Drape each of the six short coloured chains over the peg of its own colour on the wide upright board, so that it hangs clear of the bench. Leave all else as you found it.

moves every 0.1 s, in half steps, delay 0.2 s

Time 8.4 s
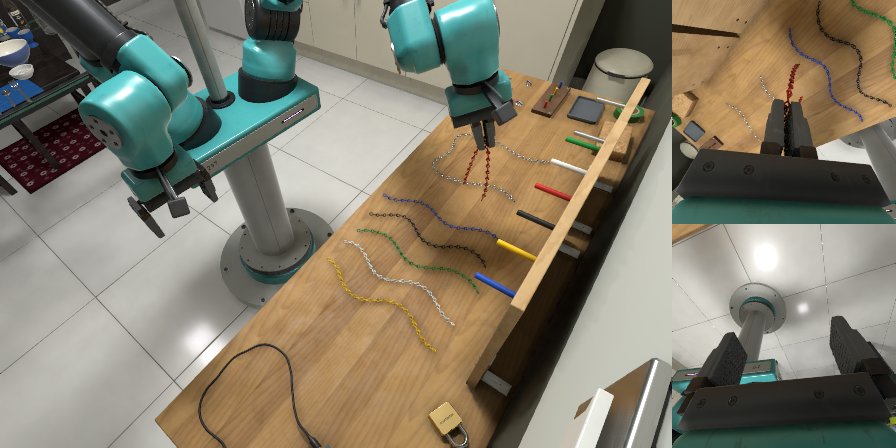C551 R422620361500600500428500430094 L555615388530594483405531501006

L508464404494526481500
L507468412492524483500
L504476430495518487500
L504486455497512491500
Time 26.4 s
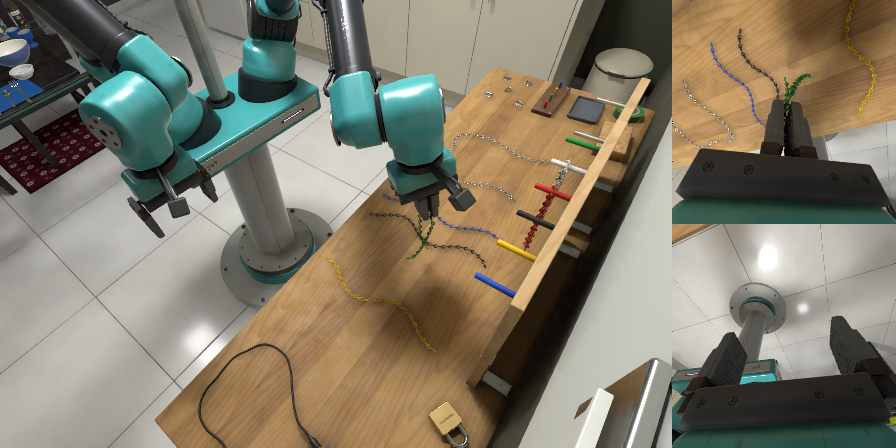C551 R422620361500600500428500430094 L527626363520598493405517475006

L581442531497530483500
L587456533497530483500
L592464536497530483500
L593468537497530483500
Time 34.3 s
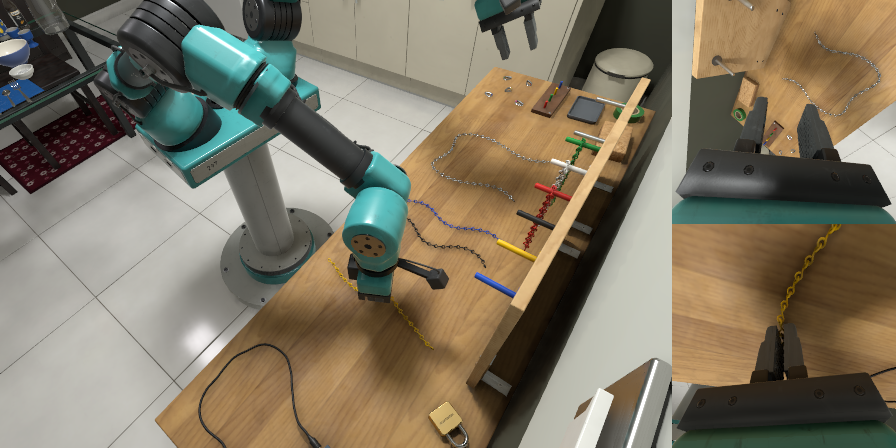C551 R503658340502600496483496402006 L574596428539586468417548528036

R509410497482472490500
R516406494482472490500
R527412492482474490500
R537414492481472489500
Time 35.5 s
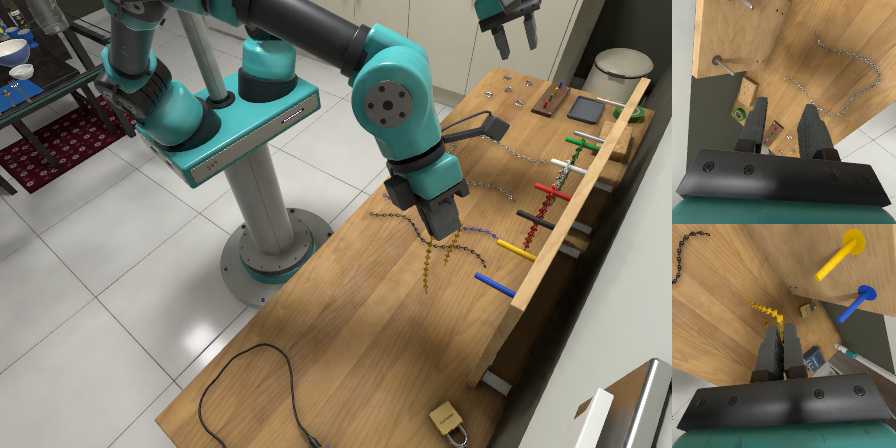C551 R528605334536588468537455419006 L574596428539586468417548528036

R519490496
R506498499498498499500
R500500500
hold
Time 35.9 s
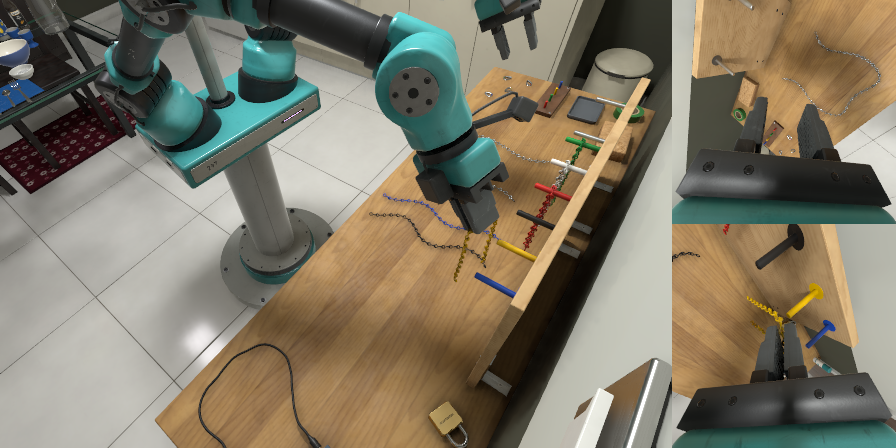C551 R536601332542584466543448426006 L574596428539586468417548528036

hold
R516502491
R530506481
R539510475
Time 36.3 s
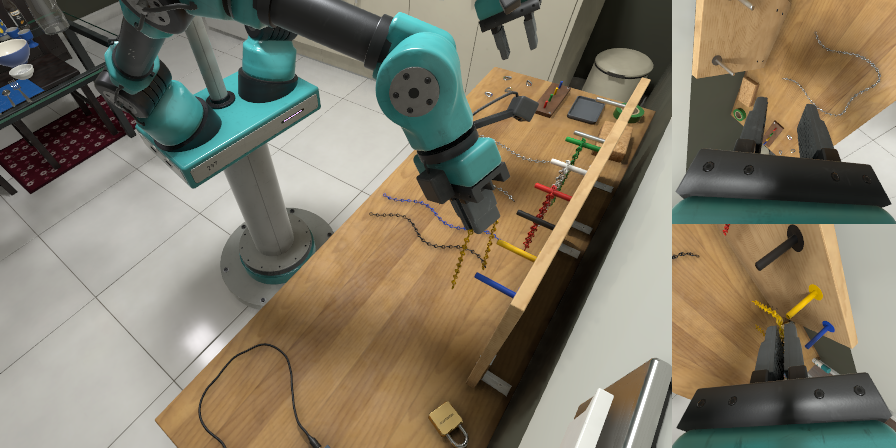C551 R536600332543584466543448426006 L574596428539586468417548528036

R535506473
R528506480
R519504486
hold
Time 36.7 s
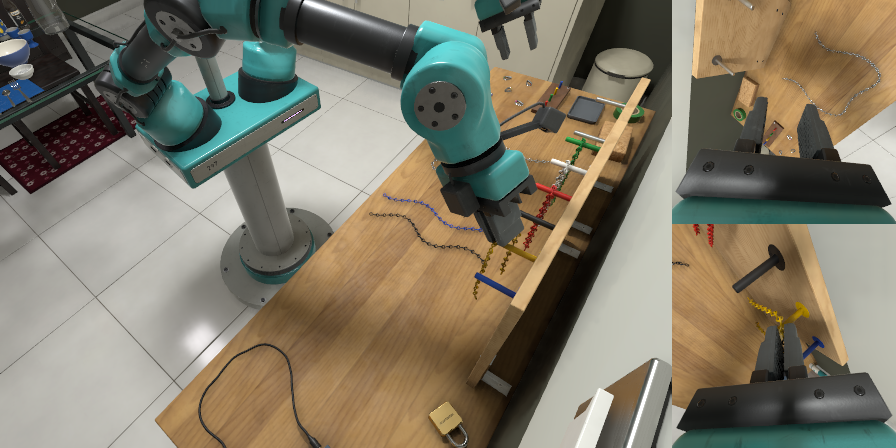C551 R544602328543584466543448426006 L574596428539586468417548528036

R502502497
hold
R500500500
R500498500500500500510
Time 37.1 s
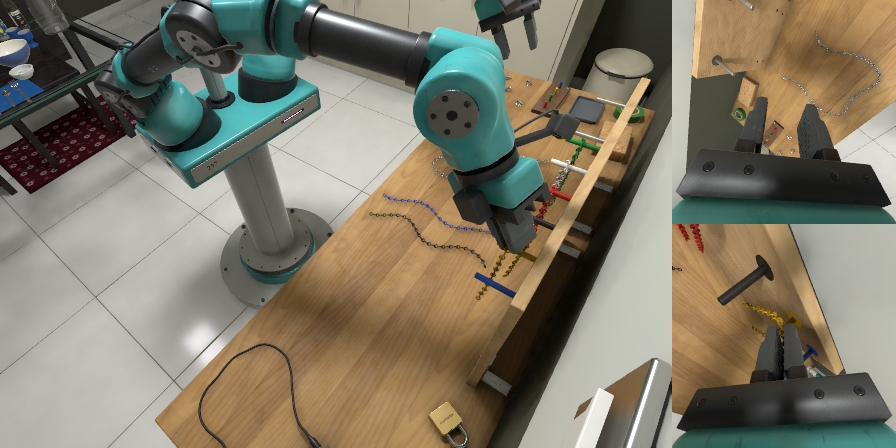C551 R546603326543584466543448426006 L574596428539586468417548528036

R500500500
hold
hold
hold
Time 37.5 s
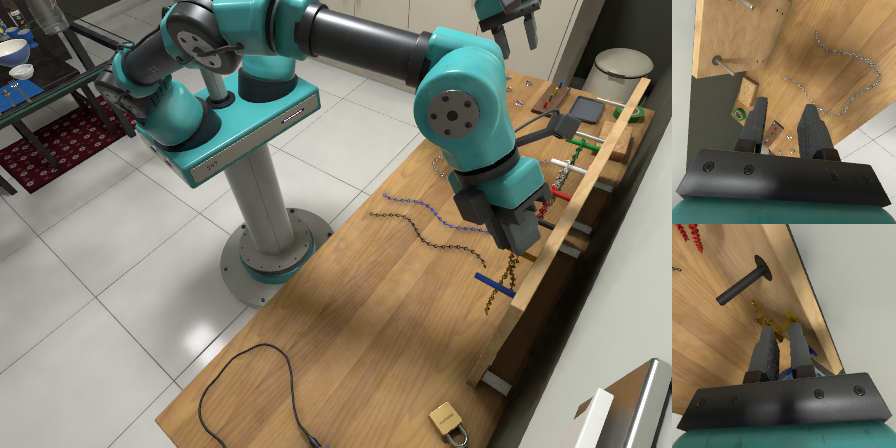C551 R546603326543584466543448426016 L574596428539586468417548528036

hold
hold
R484490513500500500520
R465484530500502500500
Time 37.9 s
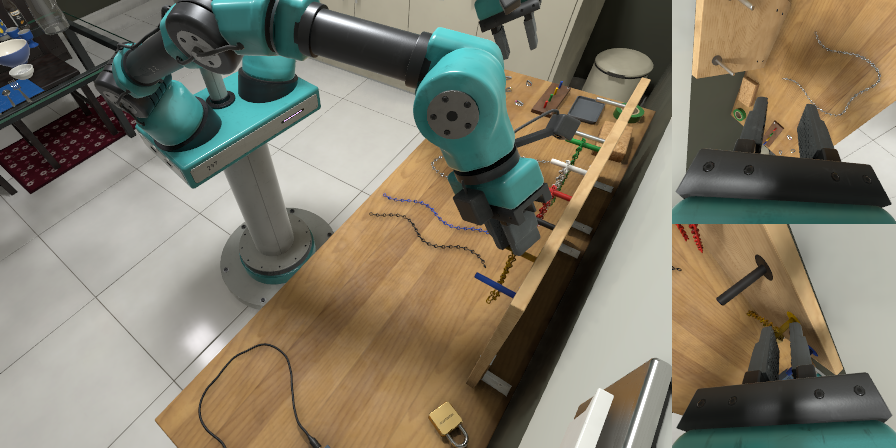C551 R546603326543584466543448426016 L574596428539586468417548528036

R456484540506514502500
R457496546512526503500
R461506551515530503500
R468522551517532504500
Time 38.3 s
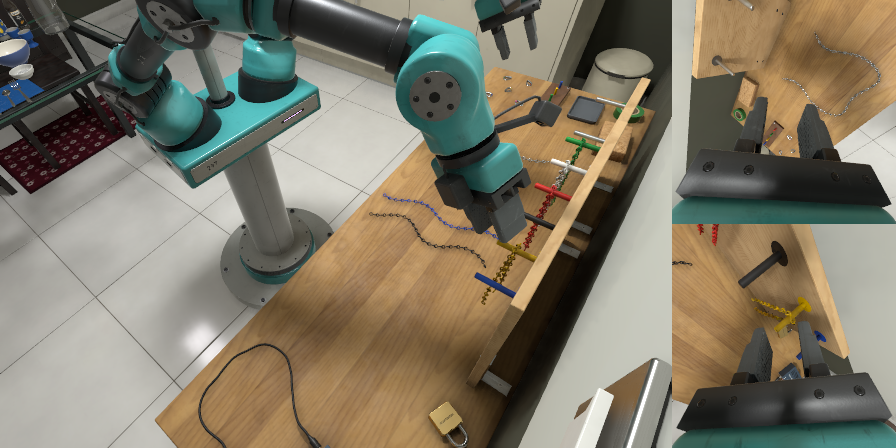C551 R540600331541585466540450423035 L574596428539586468417548528036

R478536550517532504500
R486546549517532504500
R490548544515532503500
R493550542515532503500
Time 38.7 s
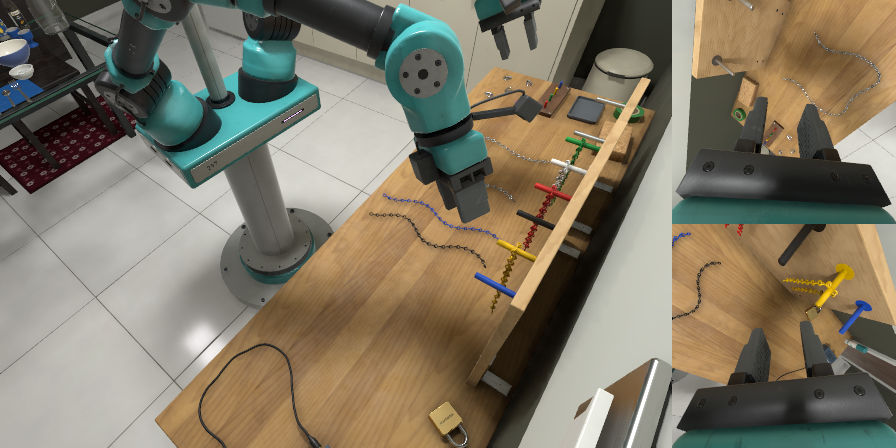C551 R533605342531589467521460411036 L574596428539586468417548528036

R495554543517532504500
R495552543515530506500
R497552544514530505500
R495552543515532503500
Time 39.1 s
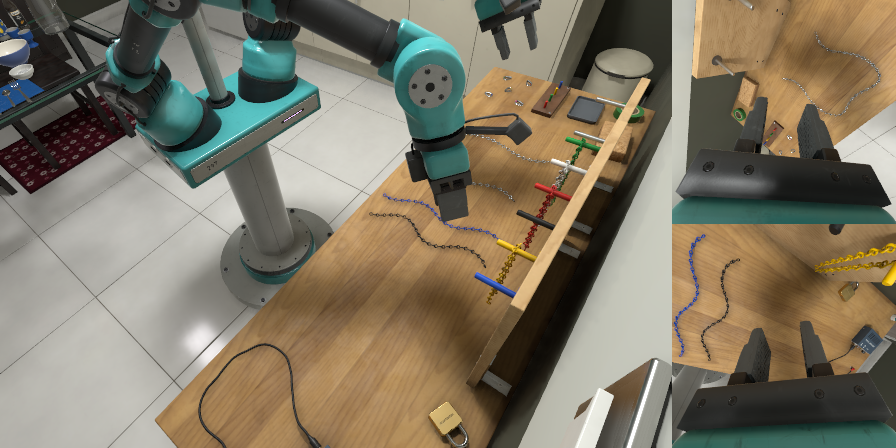C551 R531616352521594471498471404036 L574596428539586468417548528036

R495552543515532503500
R495552543515530503500
R495552543517530504500
R496552541517532504500
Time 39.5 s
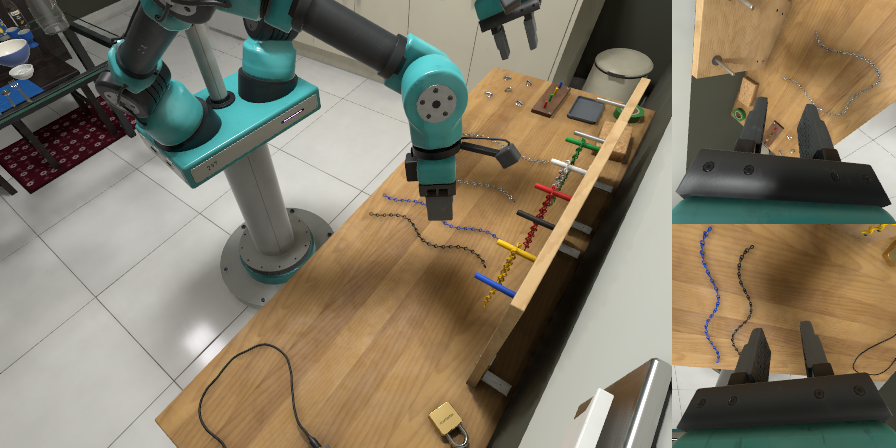C551 R530627361512597478476481405036 L574596428539586468417548528036

R497556539515532503500
R497558532515532503500
R498560528517532504500
R497562522515530503500
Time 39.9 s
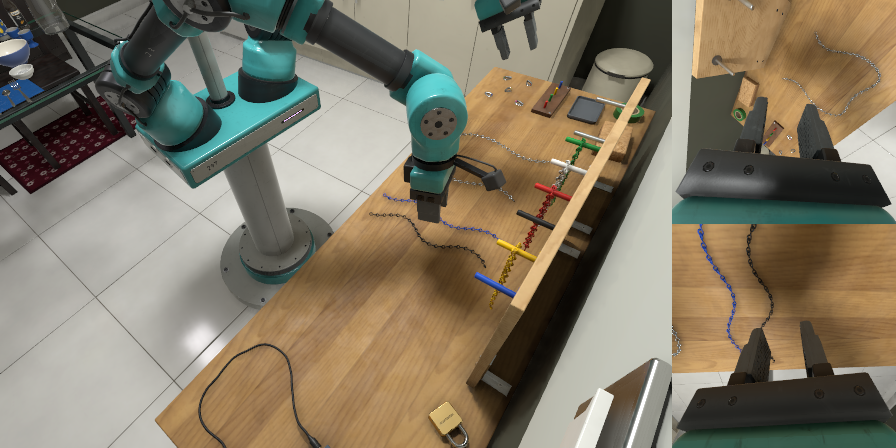C551 R529639370505599487454491412036 L574596428539586468417548528036

R498552513512526503500
R499544509511522502500
R499526504506512502500
hold
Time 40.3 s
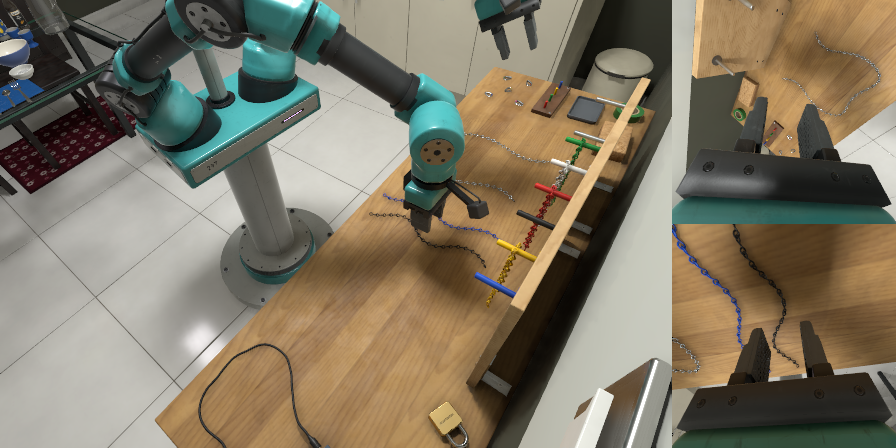C551 R529652375501600497435498424036 L574596428539586468417548528036

hold
hold
R500520500500502500500
R499540502
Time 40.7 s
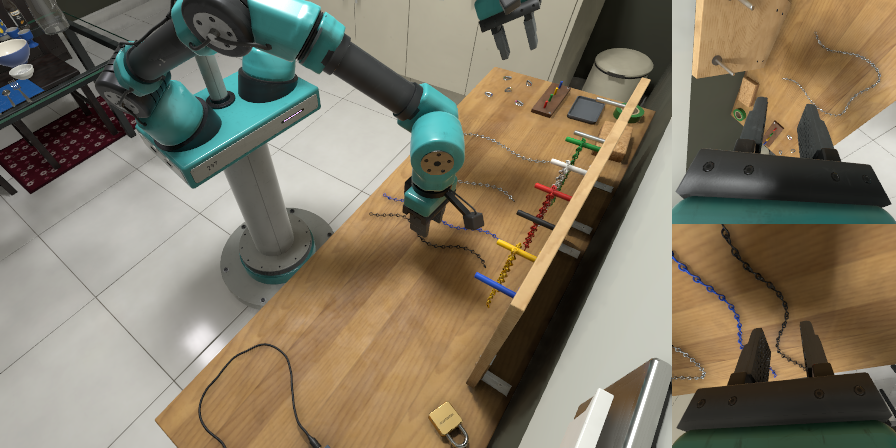C551 R529655376500600500431500427036 L574596428539586468417548528036

R499550502
R500546500
R500538500
R499526502
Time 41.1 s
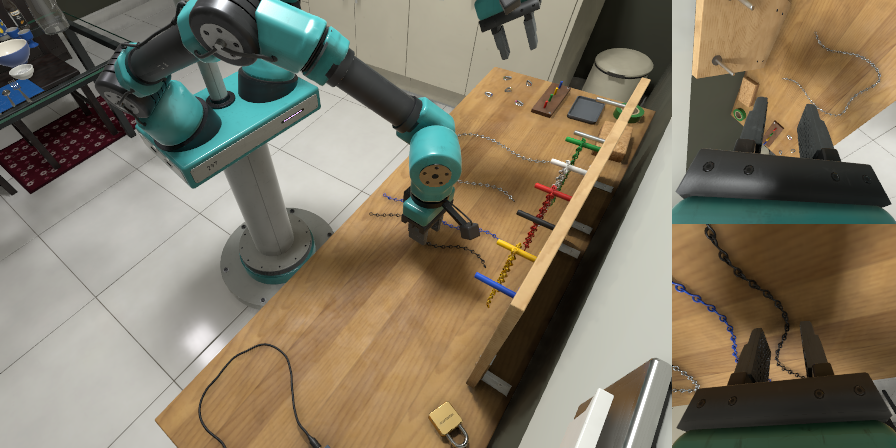C551 R529663376500600500430500428036 L574596428539586468417548528036

R500510500
R500504500
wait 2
R500502500501500498464
hold
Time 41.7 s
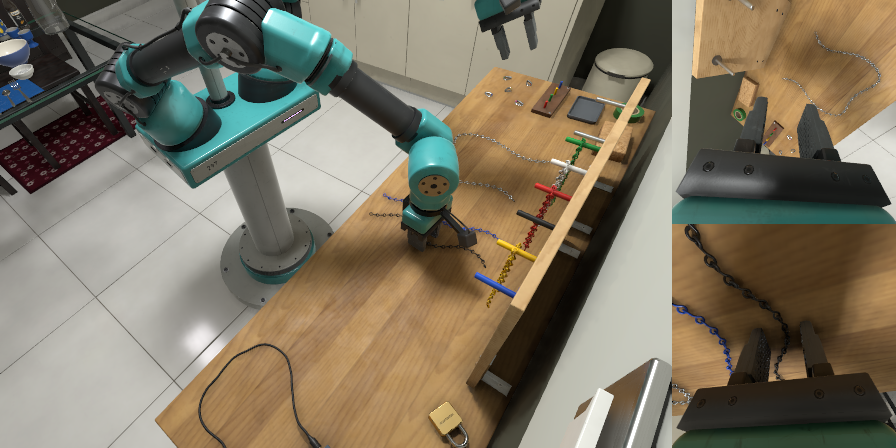C551 R529667376500600500431500428036 L574596428539586468417548528036

hold
hold
hold
hold
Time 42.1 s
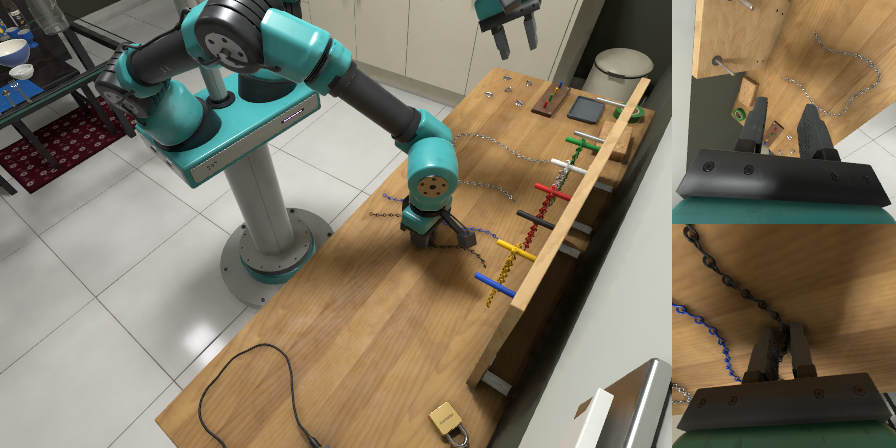C551 R529667376500600500431500428012 L574596428539586468417548528036

hold
hold
R502478501497496501500
R502454501496490499500
R501436498489480498500
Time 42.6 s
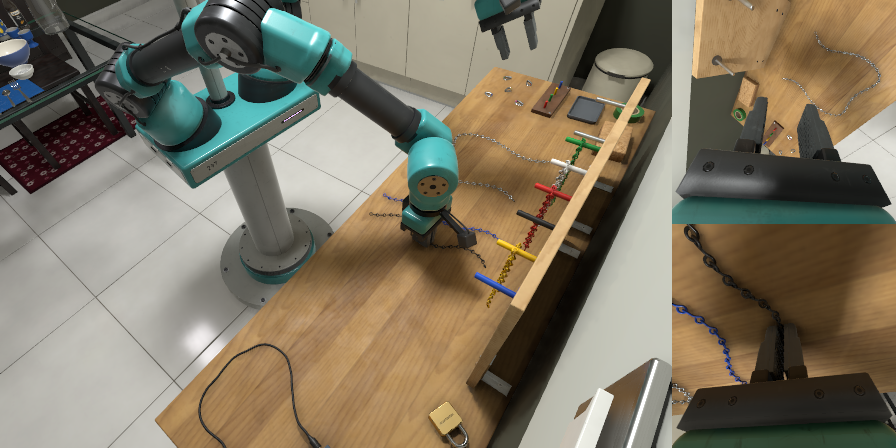C551 R529667376500600500431500428006 L574596428539586468417548528036

R501432496485470497500
R502426497483466496500
R502430497485466497500
R502430497485466497500
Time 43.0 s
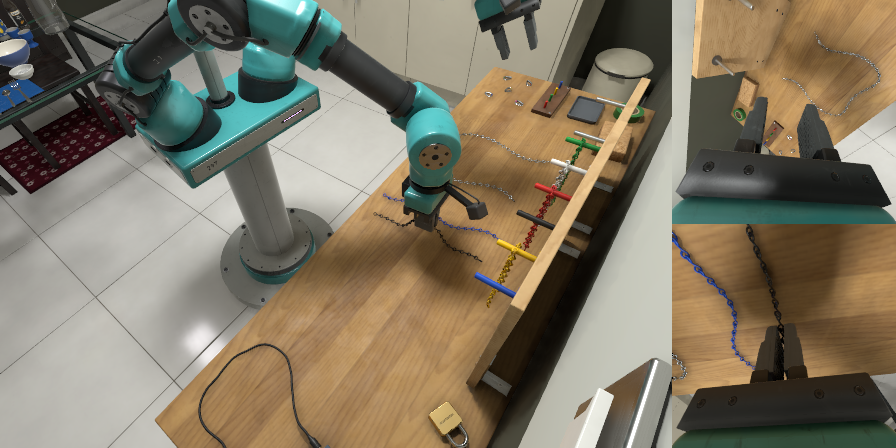C551 R529653375503600492445495417006 L574596428539586468417548528036

R502430494483466496500
R505428489483466496500
R510430485483466496500
R512434482483466496500
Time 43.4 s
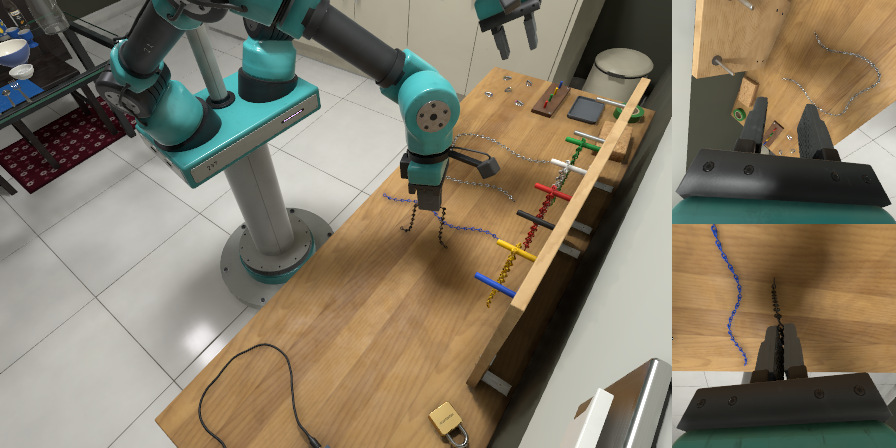C551 R529637374509598481468485407006 L574596428539586468417548528036

R513436477485466497500
R517436468485466497500
R522440464483466496500
R523444460483466496500
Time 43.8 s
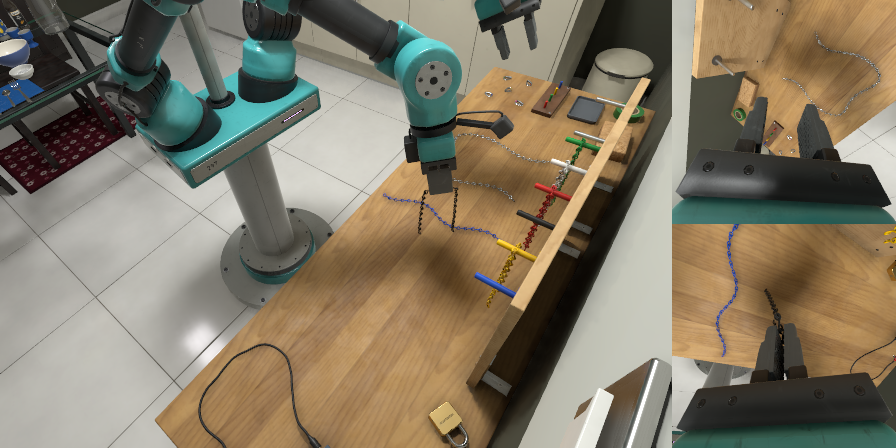C551 R532623370518595473493474404006 L574596428539586468417548528036

R525450456483466496500
R528454452483466496500
R529458450483466496500
R532462447482466495500
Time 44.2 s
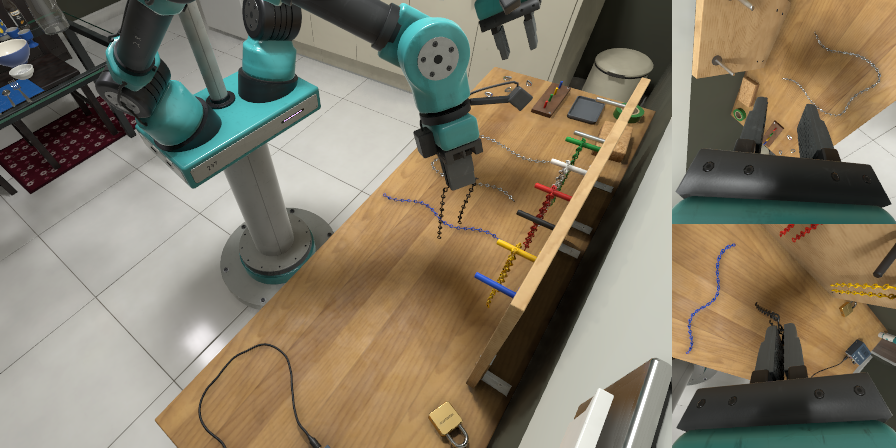C551 R538611360528590468517463409006 L574596428539586468417548528036

R532466447483468496500
R527472453485472497500
R520480467489478498500
R511488481494488498500
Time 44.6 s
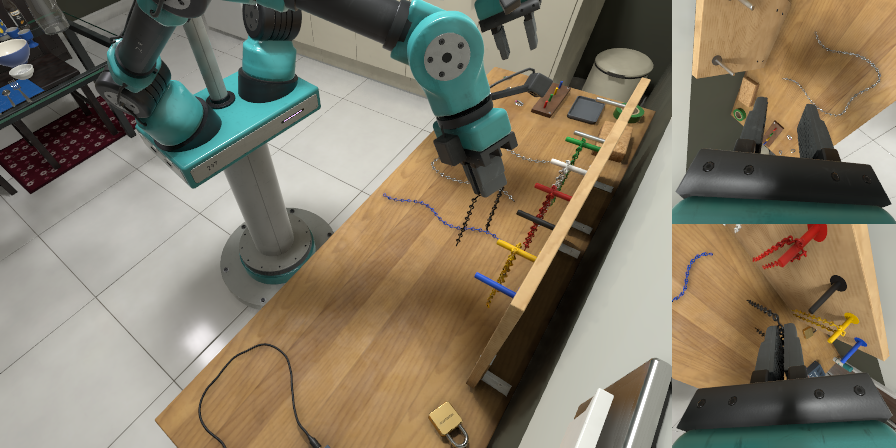C551 R544603349539586466537452421006 L574596428539586468417548528036

hold
hold
hold
hold
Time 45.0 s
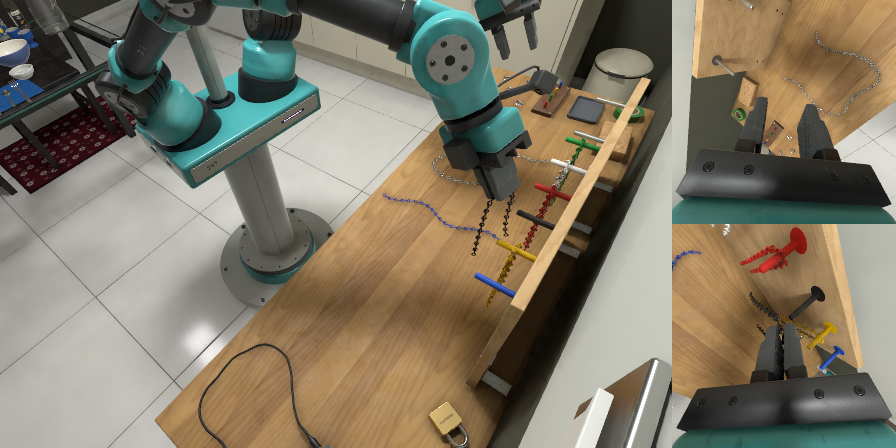C551 R546601345542584466543448426006 L574596428539586468417548528036

R515502489
R529506476
R535510470
R535506470
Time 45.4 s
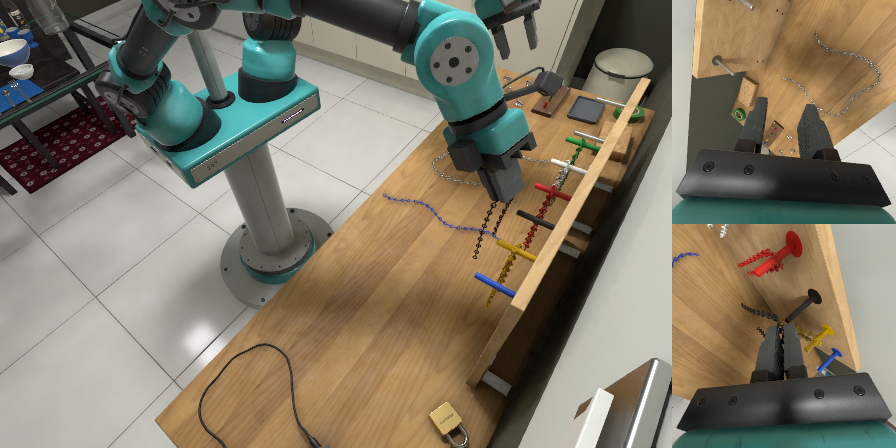C551 R548601344542584466543448426006 L574596428539586468417548528036

R530506477501498498500
R519504486
R509502494
hold
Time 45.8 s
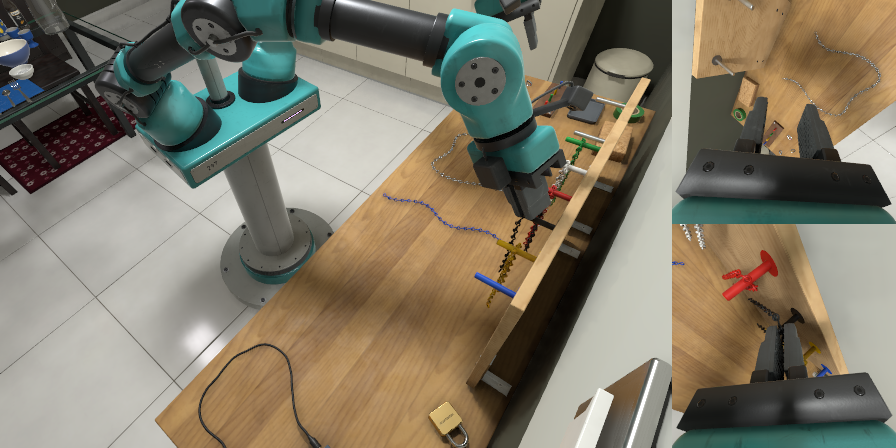C551 R555603338543584467543449426006 L574596428539586468417548528036

hold
hold
R500500500500500500510
hold
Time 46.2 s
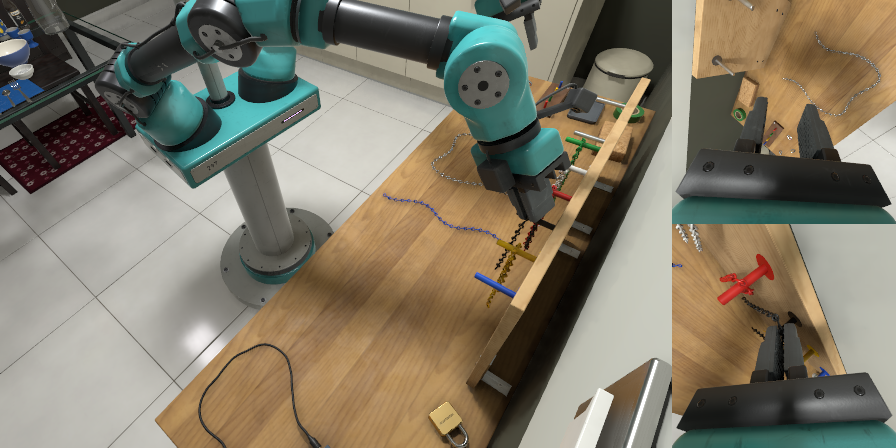C551 R556603338543584467543449426006 L574596428539586468417548528036

hold
hold
hold
hold
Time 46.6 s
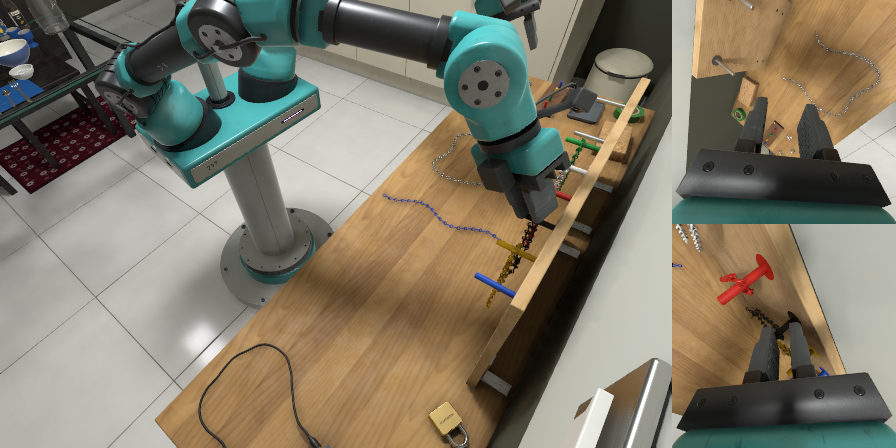C551 R556603338543584467543448426015 L574596428539586468417548528036

hold
hold
R483492515500500500520
R465484530500504500500
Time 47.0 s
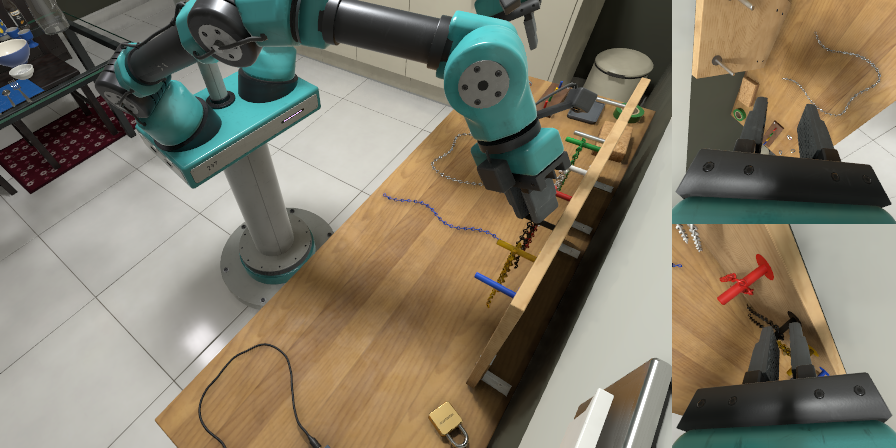C551 R556603338543584467543448426015 L574596428539586468417548528036

R456482543506514502500
R457496548512526503500
R461508551515532503500
R469522549517534504500
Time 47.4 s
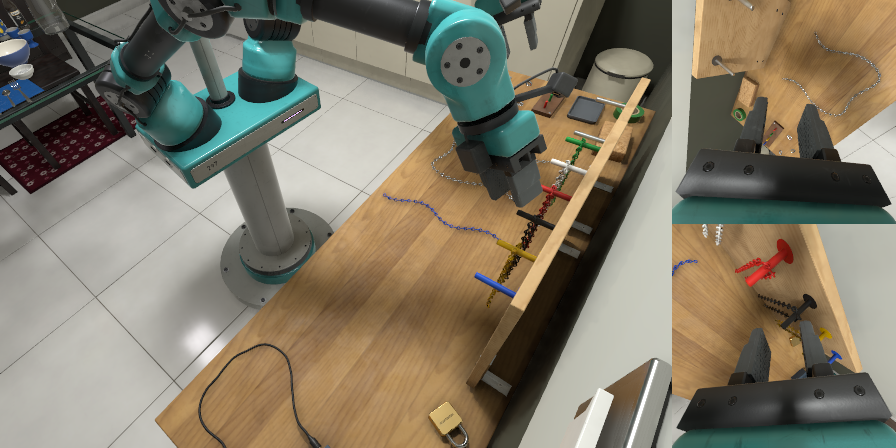C551 R548600345540585466537451421035 L574596428539586468417548528036

R478534550517534504500
R487544547515534503500
R493550546515534503500
R496552545515534503500
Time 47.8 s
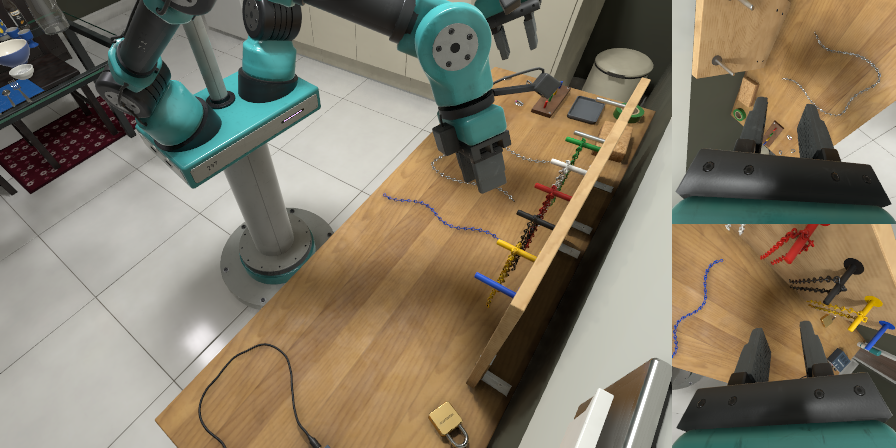C551 R542606356529590467516461409035 L574596428539586468417548528036

R497552544515532503500
R497554544517534504500
R498550542517534504500
R497550544515532503500
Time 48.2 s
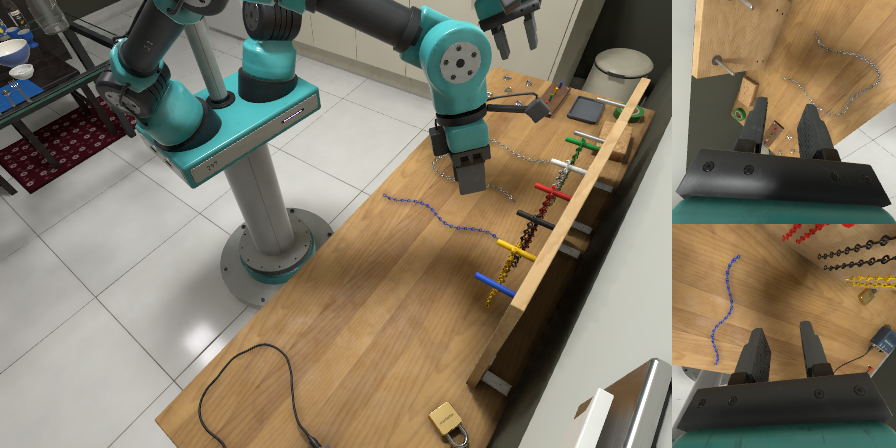C551 R541617366519594471492472404035 L574596428539586468417548528036

R497550544515532503500
R495552543515532503500
R495552543515534503500
R497552544515534503500
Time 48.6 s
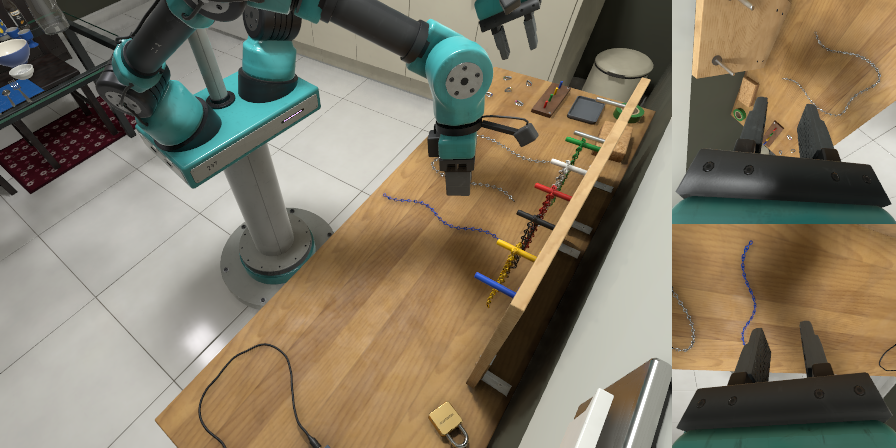C551 R541629375510597478469483407035 L574596428539586468417548528036

R498556538515532503500
R498556535515532503500
R497560529517534504500
R499560523515534503500
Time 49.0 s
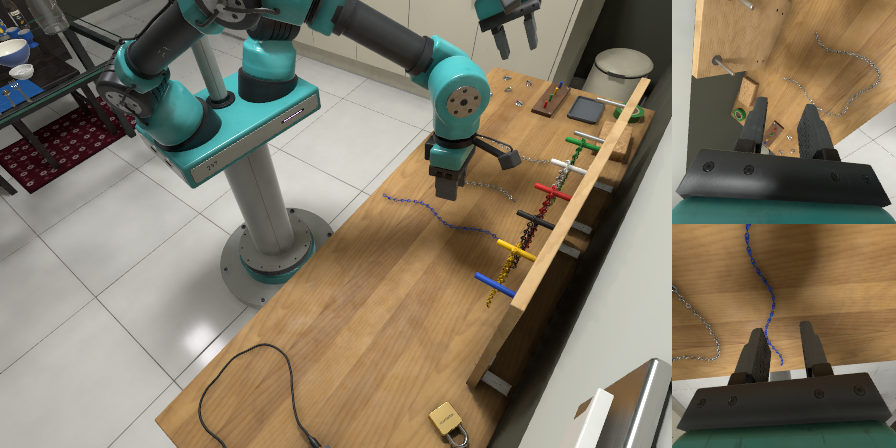C551 R540641384504599488446492416035 L574596428539586468417548528036

R498556513513528502500
R499544509512524501500
R499526504507514500500
hold
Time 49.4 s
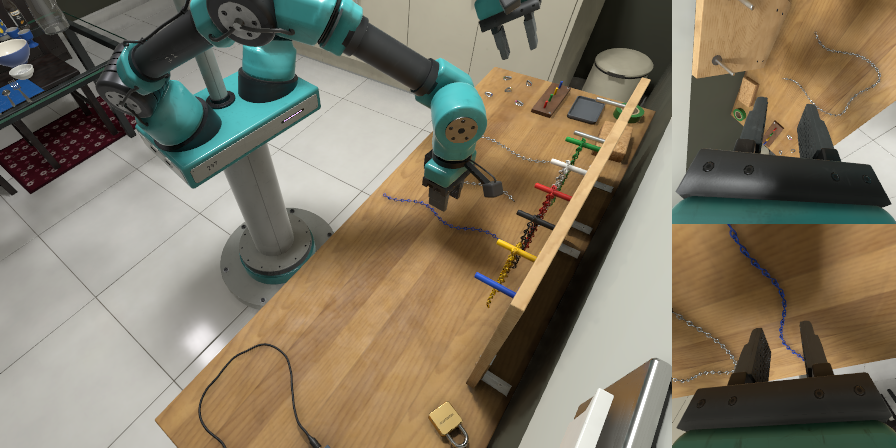C551 R540653389500600498428498431035 L574596428539586468417548528036

R500500500
hold
R500504500
R500520500
R501538498
R501546498502498501500
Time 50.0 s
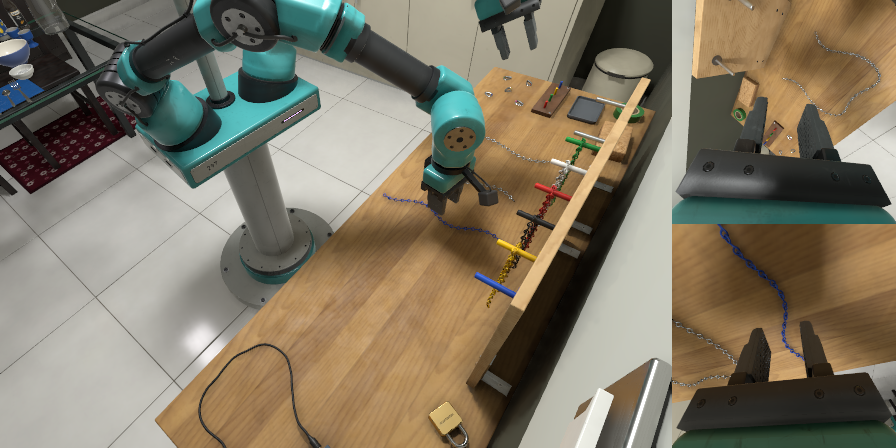C551 R540655389500600500425500434035 L574596428539586468417548528036

R500544500
R500538500
R500526500
R498512499
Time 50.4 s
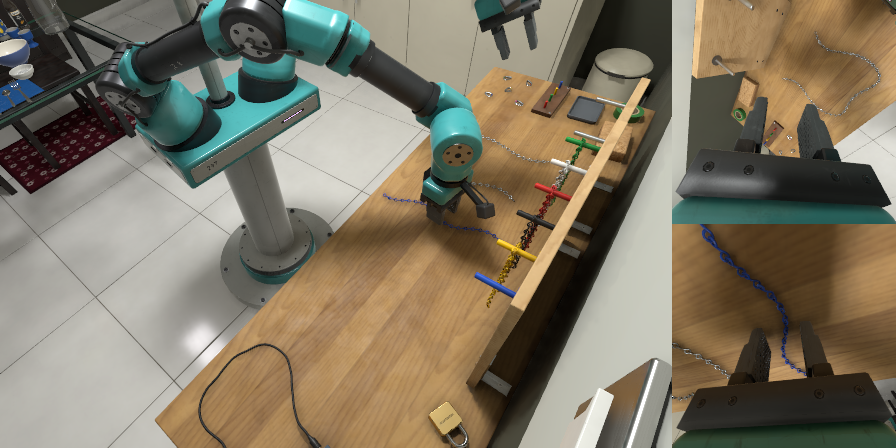C551 R540664389500600500426500433035 L574596428539586468417548528036

hold
hold
R500502500500500500465
hold
hold
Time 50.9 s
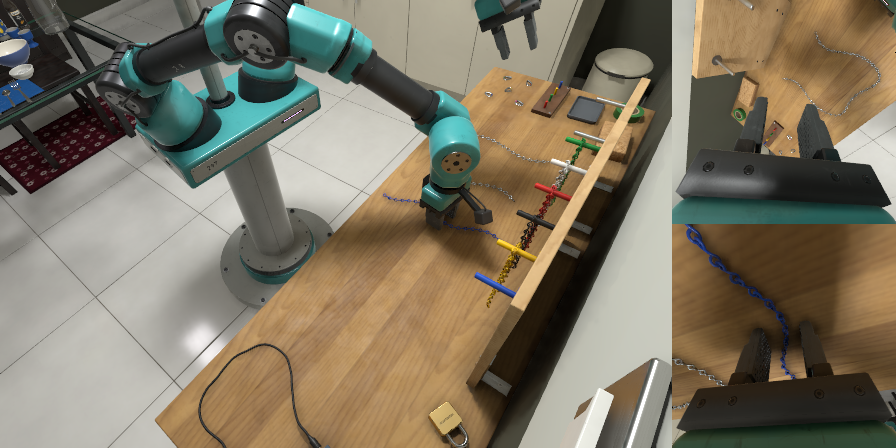C551 R540667389500600500426500433035 L574596428539586468417548528036

hold
hold
R499502502
hold
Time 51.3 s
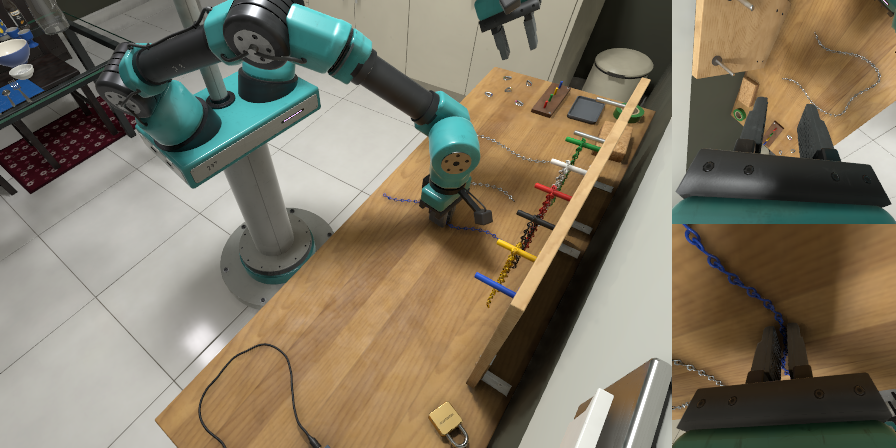C551 R540667389500600500426500433007 L574596428539586468417548528036

hold
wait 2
R500476500497496501500
R500448500496490499500
R501422498491480499500
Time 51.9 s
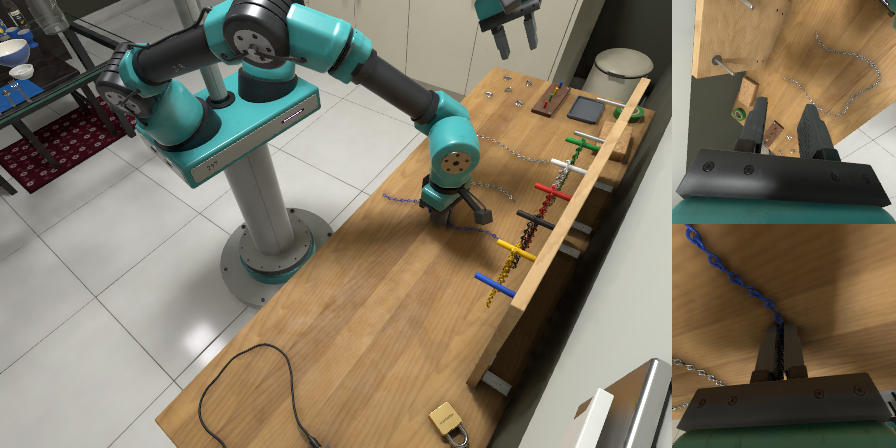C551 R540667389500600500426500433006 L574596428539586468417548528036

R502414497487470498500
R502406497485466497500
R499410494485468497500
R500408490485466497500
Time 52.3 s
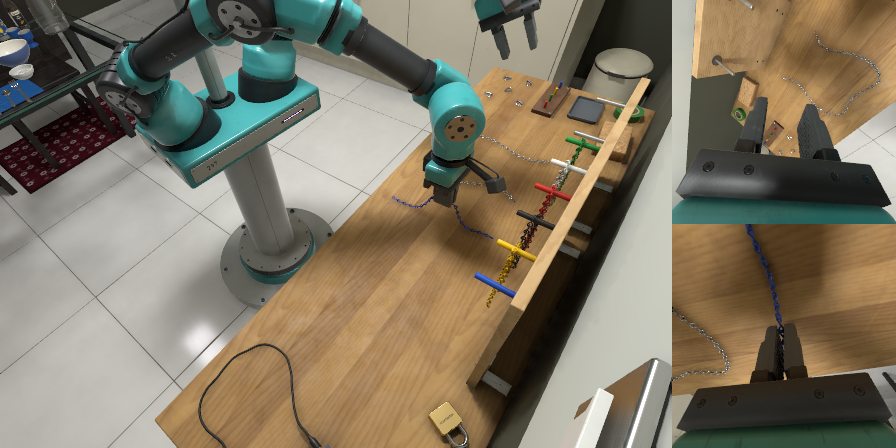C551 R540650388502600492439495421006 L574596428539586468417548528036

R499410480485466497500
R497414466485466497500
R493422457485468497500
R490430444485468497500
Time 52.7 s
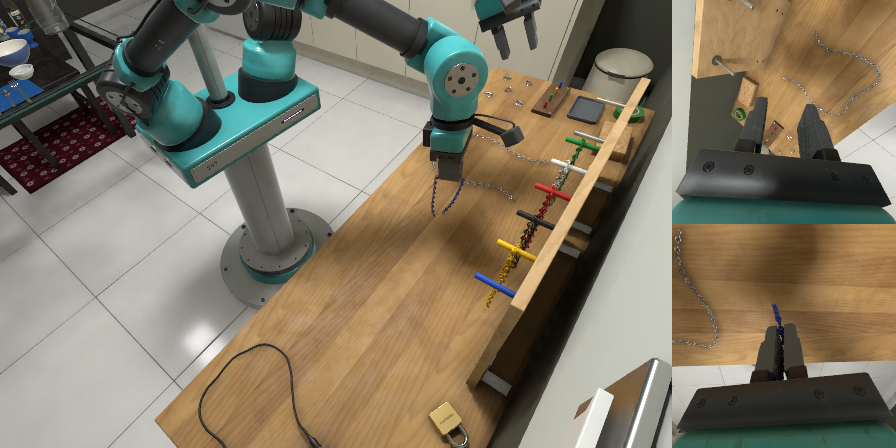C551 R539630385507598482461486409006 L574596428539586468417548528036

R487440433485466497500
R485450422483466496500
R485460419483468496500
R482468413484466499500
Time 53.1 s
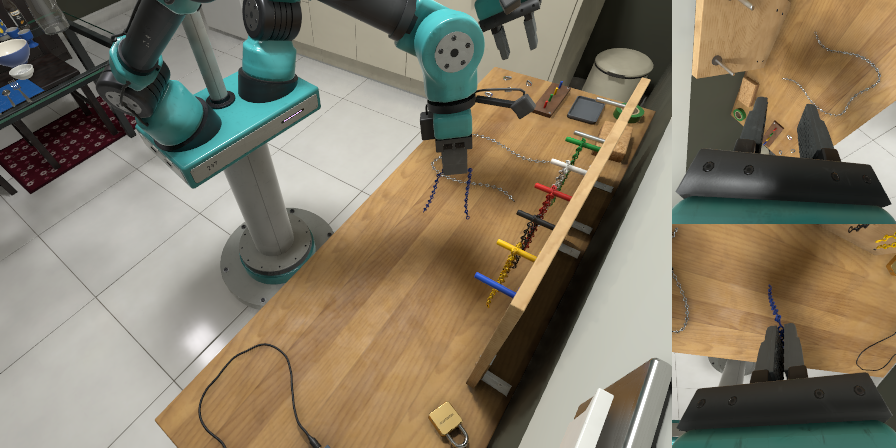C551 R537615372515595474485477404006 L574596428539586468417548528036

R484476414485466497500
R483478411483468496500
R484478414485468497500
R484478414485466497500
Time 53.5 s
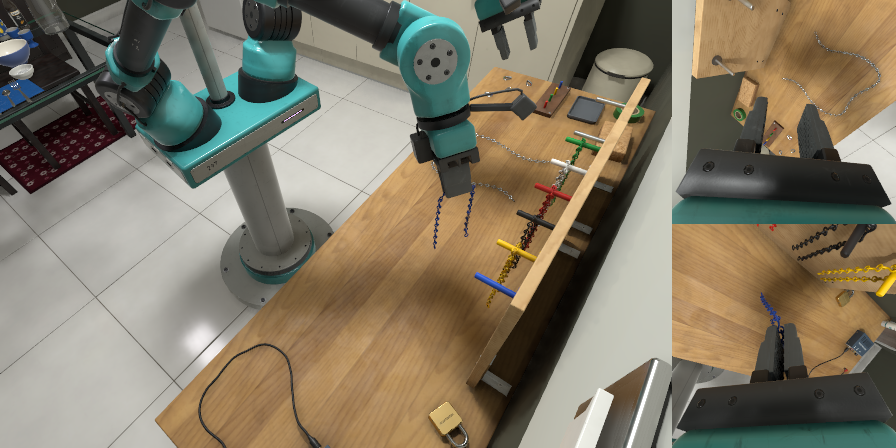C551 R533609353525592468509465407006 L574596428539586468417548528036

R484478414485468497500
R482478413483468496500
R485480419485470497500
R486482435489476498500
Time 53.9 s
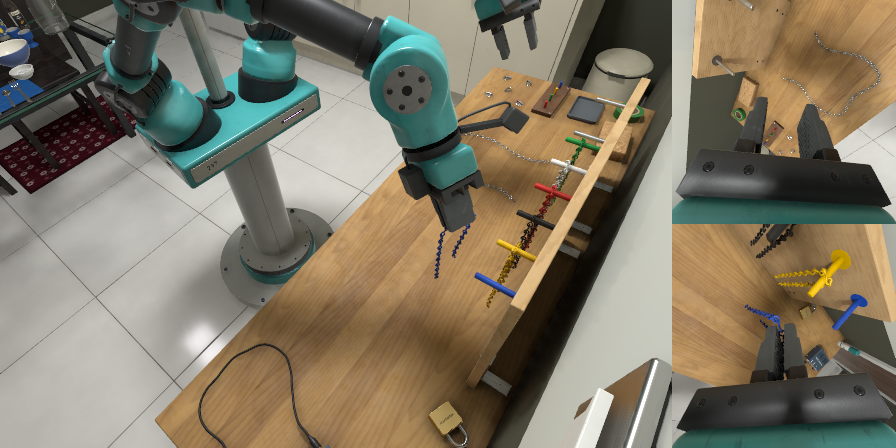C551 R530604334535587466531455416006 L574596428539586468417548528036

R492488458492482497500
R495494479
R499498494
hold
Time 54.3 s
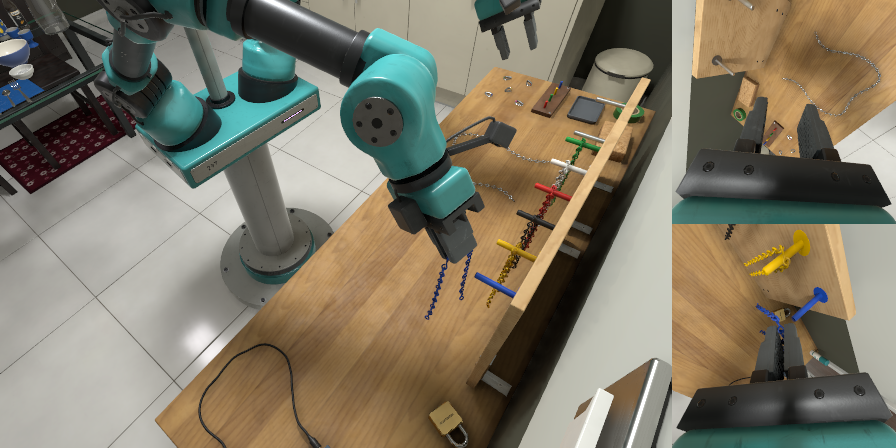C551 R527601322543584466543448426006 L574596428539586468417548528036

hold
hold
hold
R515502489
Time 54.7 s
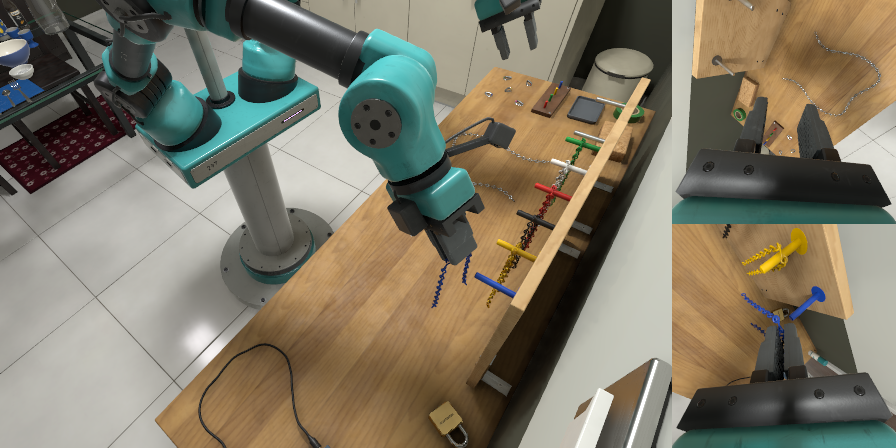C551 R527601321543584466543448426006 L574596428539586468417548528036

R529504476
R536508469499500502500
R535504470
R527506478
